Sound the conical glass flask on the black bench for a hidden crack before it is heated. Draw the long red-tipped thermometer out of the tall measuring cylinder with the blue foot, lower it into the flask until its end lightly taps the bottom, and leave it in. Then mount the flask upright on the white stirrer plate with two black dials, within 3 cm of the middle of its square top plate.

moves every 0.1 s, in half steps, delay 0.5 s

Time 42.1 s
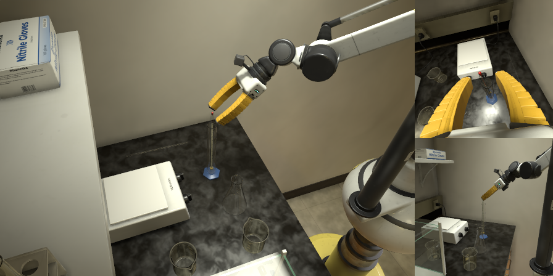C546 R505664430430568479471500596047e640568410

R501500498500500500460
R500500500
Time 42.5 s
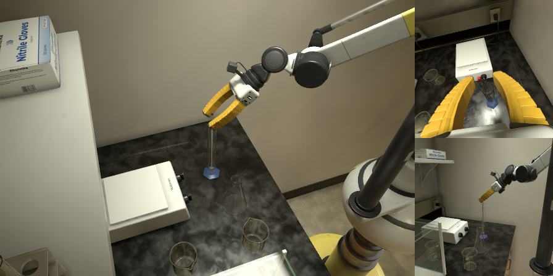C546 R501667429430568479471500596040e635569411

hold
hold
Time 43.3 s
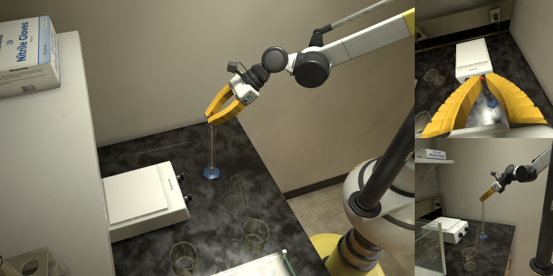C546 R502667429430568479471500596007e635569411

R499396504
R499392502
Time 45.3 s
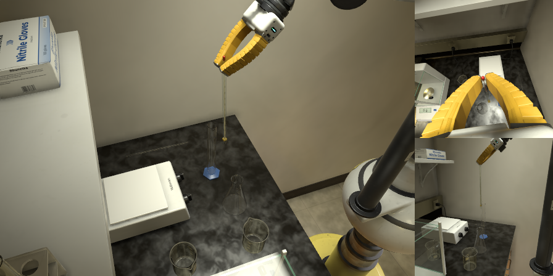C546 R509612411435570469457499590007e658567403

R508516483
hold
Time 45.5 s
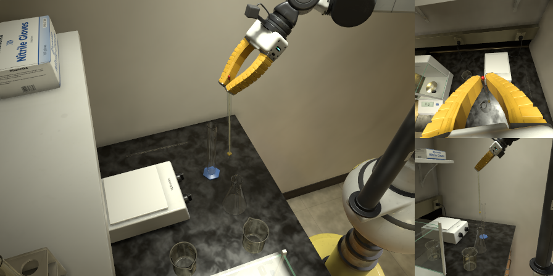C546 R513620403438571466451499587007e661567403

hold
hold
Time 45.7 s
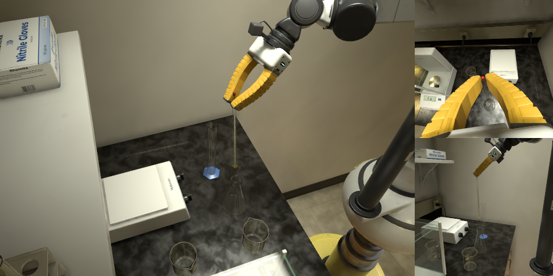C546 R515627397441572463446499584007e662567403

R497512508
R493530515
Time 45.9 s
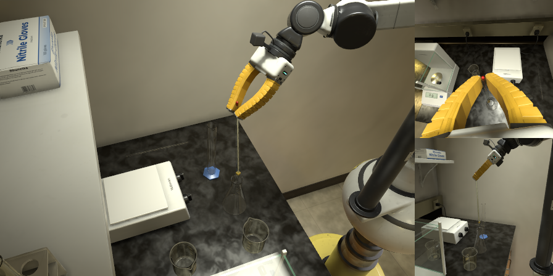C546 R517630394443573461443500582007e663567403

R495554514
R498574506
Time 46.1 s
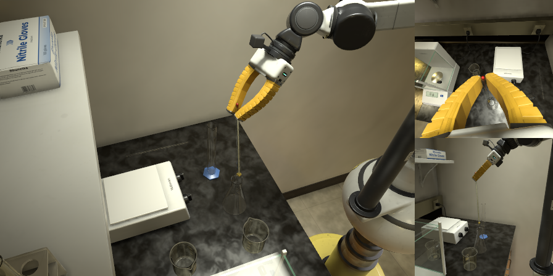C546 R517630394444573461443500582007e662567403

R503586500
R504590498
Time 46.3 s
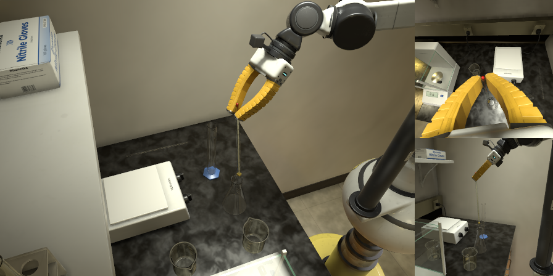C546 R517630394444573461443500582007e662567403

R504588498
R504586498
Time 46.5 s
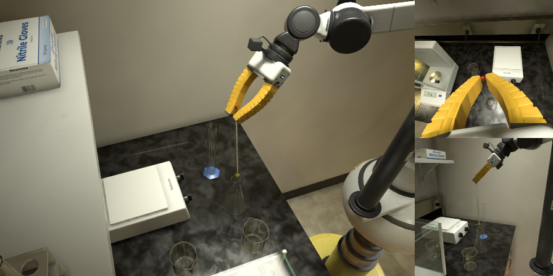C546 R516636396443572460443500582007e660567403

R504576498
R503560500
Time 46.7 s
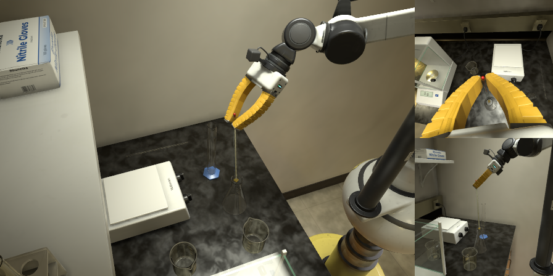C546 R516642396443572460443500582007e658567403

R503540500
R503524500
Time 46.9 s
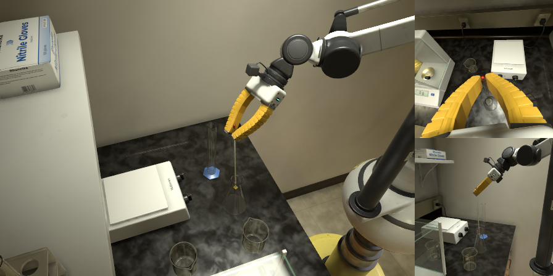C546 R516654395443572460443500582007e653567404

R503516500
R500514500
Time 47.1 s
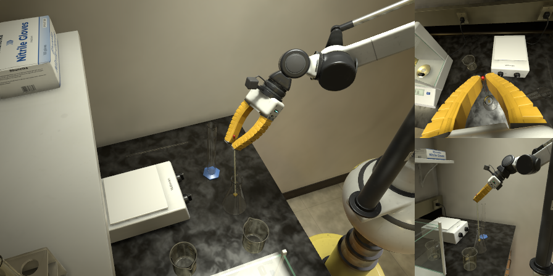C546 R517661395443572460443500582007e651567405

hold
hold
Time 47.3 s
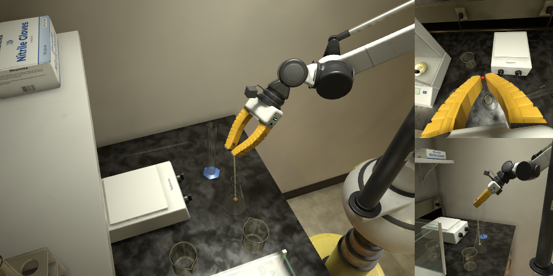C546 R517666395443572461443500582007e647567405

hold
R502502501500500500529
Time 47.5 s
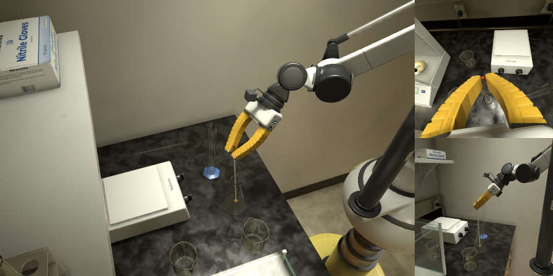C546 R517668395444573461443500582007e645567406

R500502500
hold
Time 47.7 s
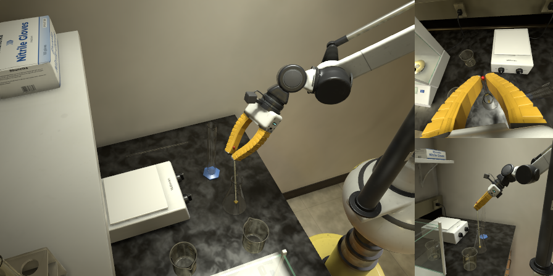C546 R517670395443573461443500582007e644567406

hold
hold
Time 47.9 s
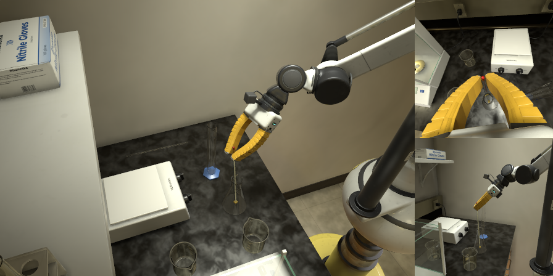C546 R517670395444573461443500582007e644567406

hold
R502502501500500500505
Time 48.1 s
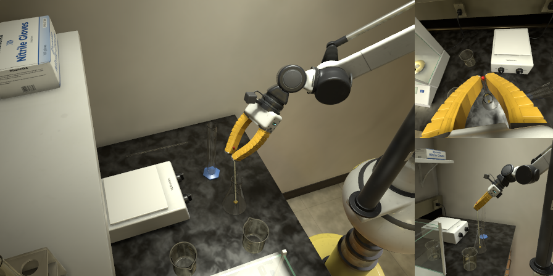C546 R517670395443573461443500582007e644567406

R502514501499500502500
R504532501499500502512
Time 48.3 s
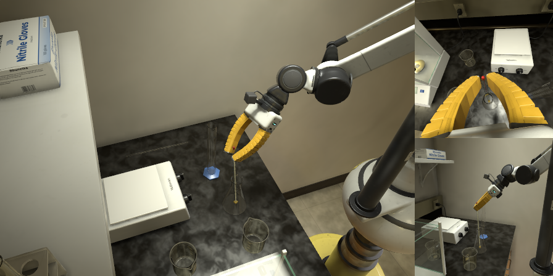C546 R517670395444573461443500582023e644567406

R509556502498500503500
R510574503496500505512
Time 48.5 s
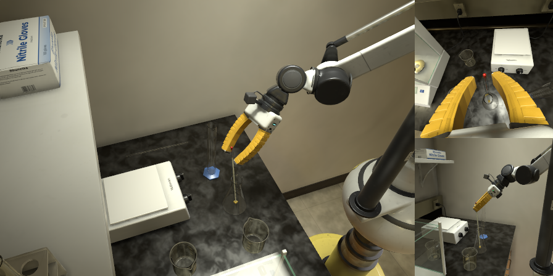C546 R517670395444573461443500582035e644567406

R512584504496500505500
R510580503498500503504
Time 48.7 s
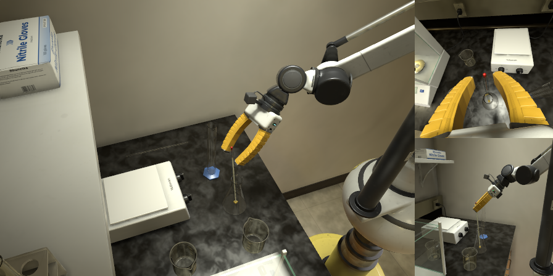C546 R517671395443572461443500582041e643567406

R510564503499498502500
R507542500
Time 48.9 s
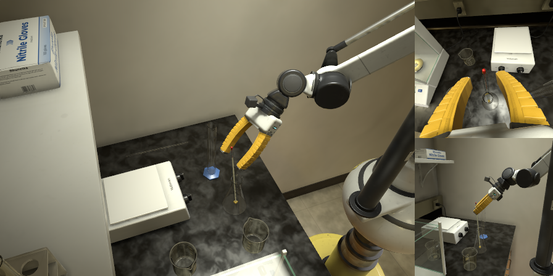C546 R518676395442571460443500582053e639568407

R504522501
R503508500501500498500
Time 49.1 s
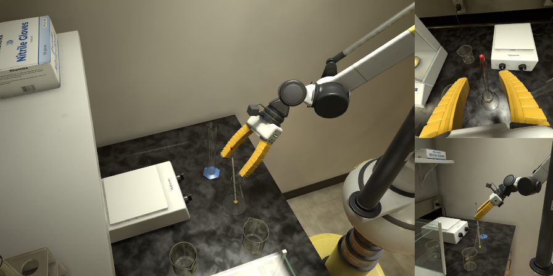C546 R519685396440569459443500582066e631570408

R500500500
hold
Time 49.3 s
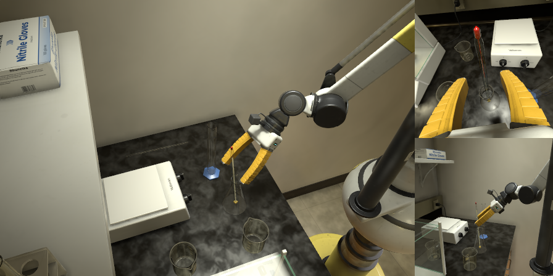C546 R520692396440568458443500582070e624572410

hold
hold
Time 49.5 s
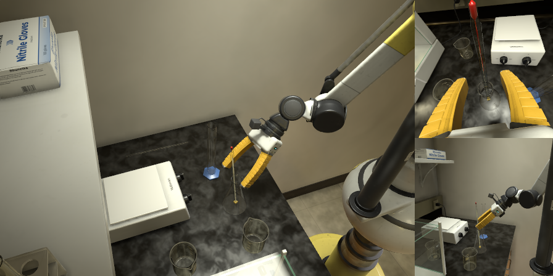C546 R521695396440568458443500582070e622573411

R502514501
R502530501500500500494
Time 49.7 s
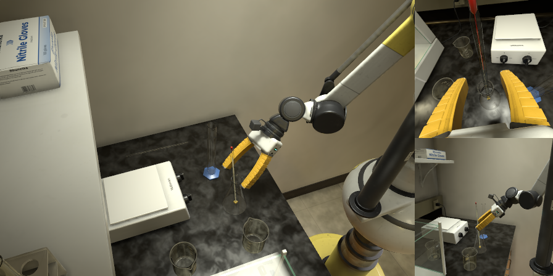C546 R521695396440568458443500582070e621573411

R500544500
R500548500500500500490
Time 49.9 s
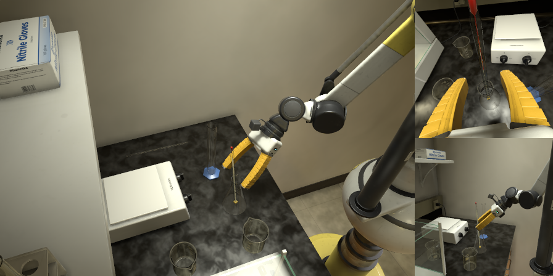C546 R521695396440568458443500582070e621573411

R503544500
R502534501
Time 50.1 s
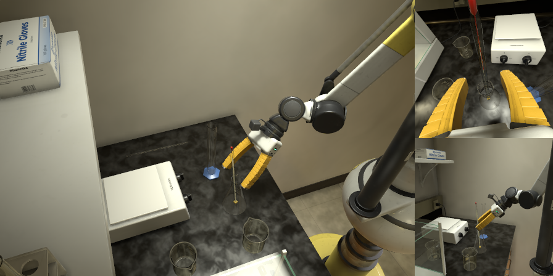C546 R521695396440568458443500582070e621573411

R500520500
hold
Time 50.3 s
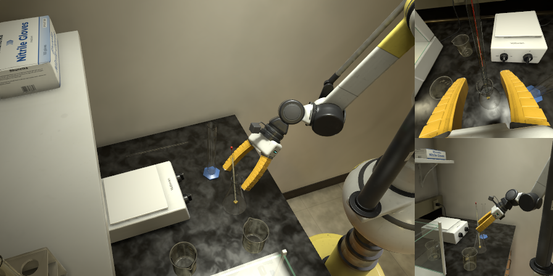C546 R521700396440568458443500582070e616576412

hold
R500498500501500498460
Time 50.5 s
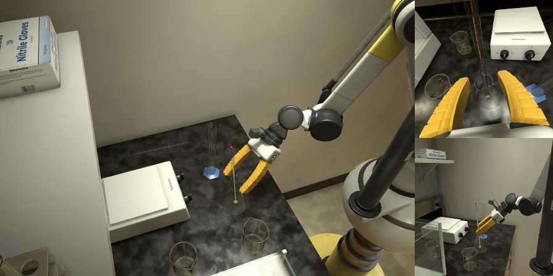C546 R521704396439568458443500582061e613577413

hold
R500500500
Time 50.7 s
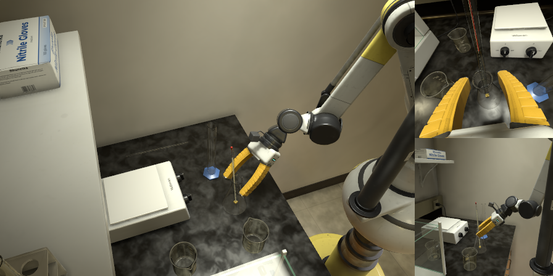C546 R521707396439568458443500582061e608580413

hold
hold
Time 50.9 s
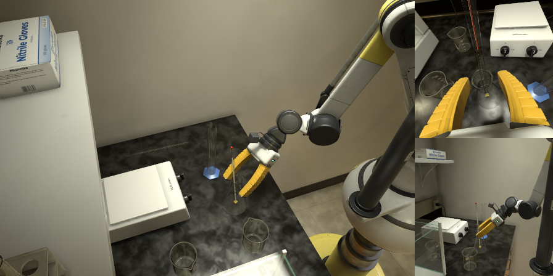C546 R521708396440568458443500582061e607580414

hold
hold
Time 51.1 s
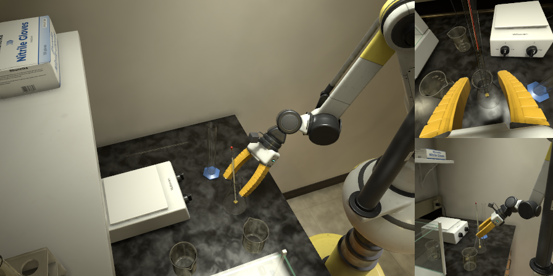C546 R521708396440568458443500582060e608580413

hold
R500488500
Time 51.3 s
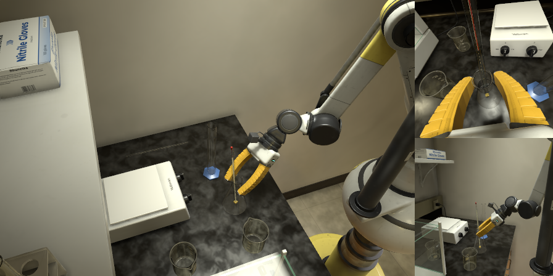C546 R521708396440568458443500582033e608580413

R500472500
R501446498
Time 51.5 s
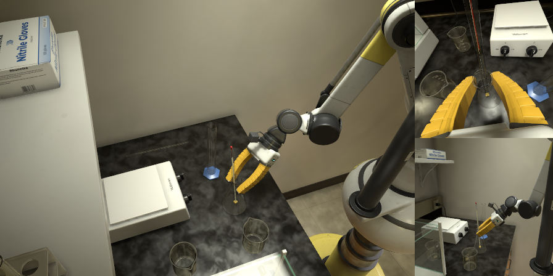C546 R521707396440568458443500582032e608580413

R501428498499500502500
R500414500
R499408502
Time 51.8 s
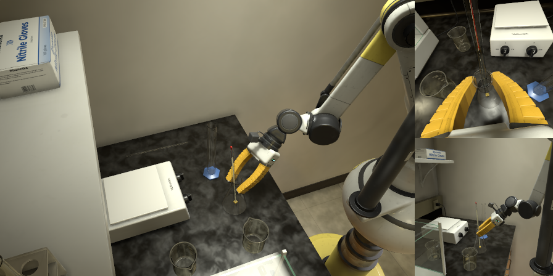C546 R521707396440568458443500582032e608580413

R500414500
R500424500
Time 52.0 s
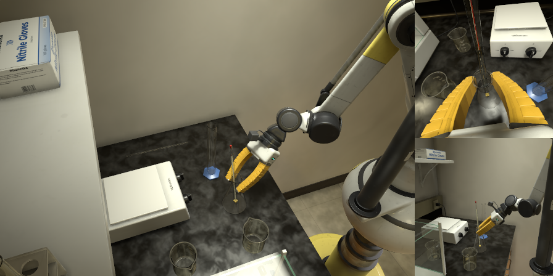C546 R521705396441569458443500582032e611578413

R500442500
R500460500
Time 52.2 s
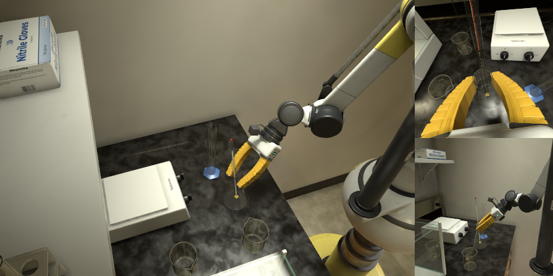C546 R521698396441569458442500582032e619574411

R498480499
hold
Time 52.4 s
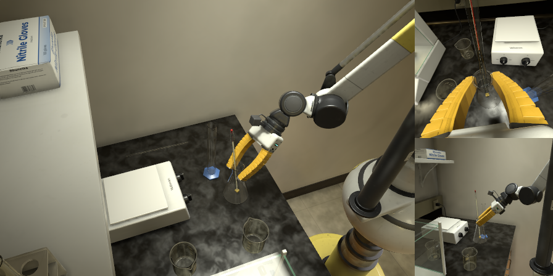C546 R521686396441569458442500582032e634569408

hold
hold
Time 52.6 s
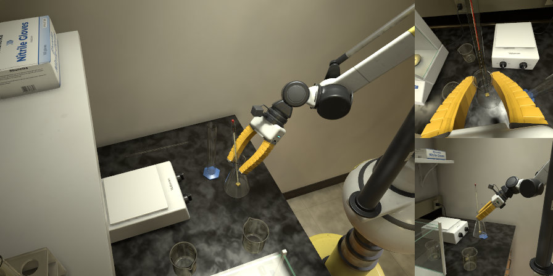C546 R521680396441569458442500582032e637568407

R483500499
R458498498
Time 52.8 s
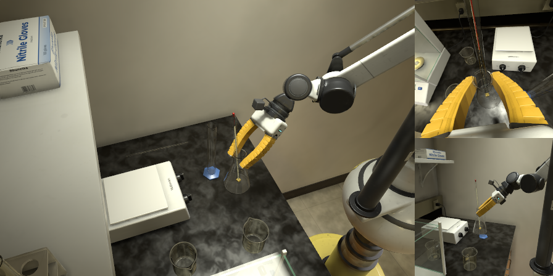C546 R521675396440568458443500582032e642567407

R427496497
R406496498
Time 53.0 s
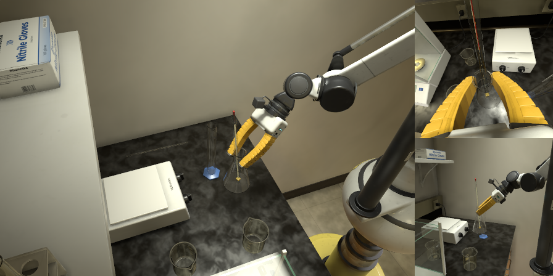C546 R521675396440568458443500582032e642567407

R393494498
R388494498
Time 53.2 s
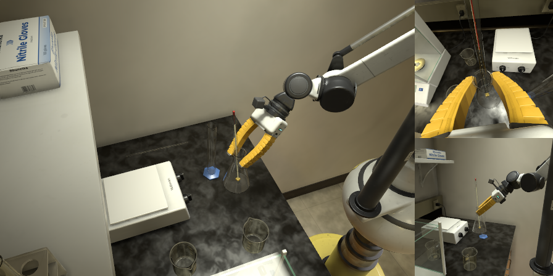C546 R521675396440568458443500582032e642567407

R385494495
R382494495
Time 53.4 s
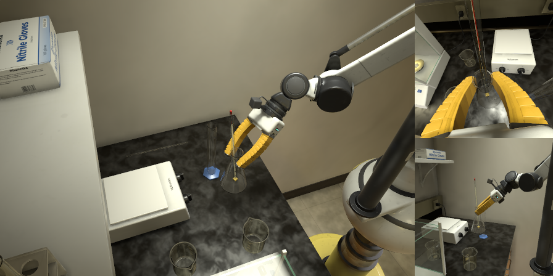C546 R516675396440568458442500582032e636569407

R385494495
R385492495
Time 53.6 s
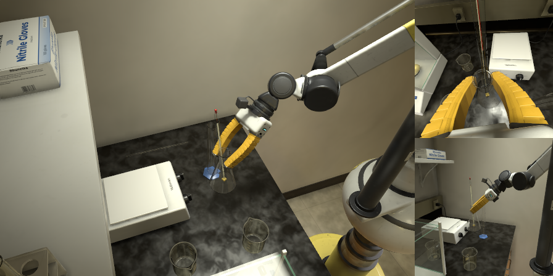C546 R508675395440568458442500582032e632570408

R384494497
R384494497
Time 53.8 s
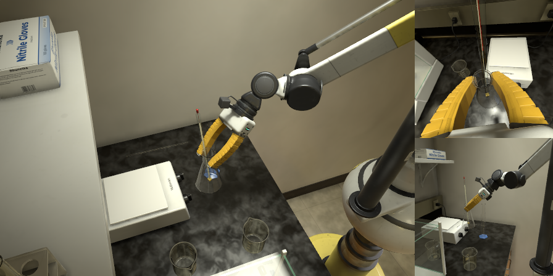C546 R496674395441569458442500582032e624572409

R387496496
R394498497
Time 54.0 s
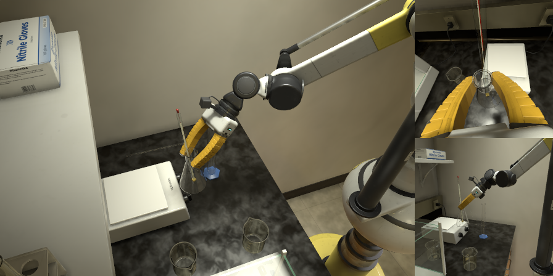C546 R481673394441569458442500582032e611578409

R411512497
R437528500
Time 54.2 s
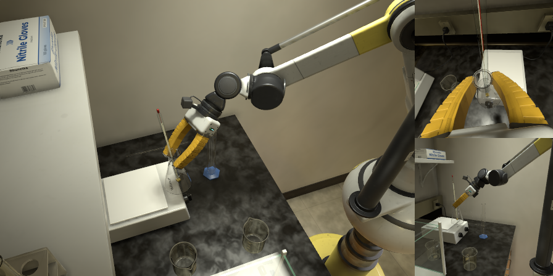C546 R469673394441569458442500582032e603583410

R467538500
R490542500
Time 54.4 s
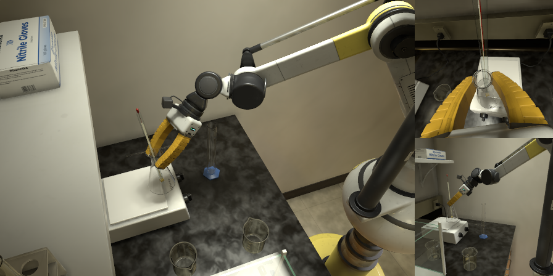C546 R460673393441569458442501582032e599586410

R500534500
R502522501
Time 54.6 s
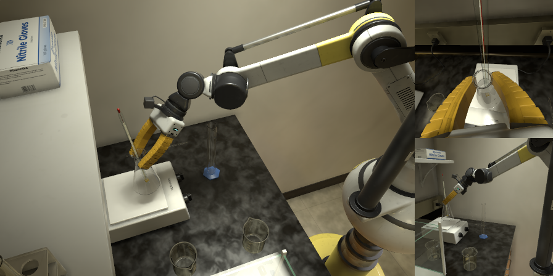C546 R449672393441569458442501582032e591593410

R502512501
hold
